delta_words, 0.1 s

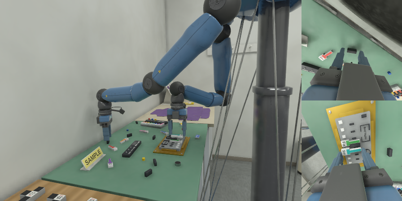R 121 304 892, -3 100 -9, -94 0 33, 59. L -250 325 946, 0 100 0, -4 0 100, 45. Base. Camera 1161, -1 15 99, 100 5 0

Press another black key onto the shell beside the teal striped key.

R down 2 away 1 tipaway 0 close 9 L down 2 away 1 tipaway 0 B500500500
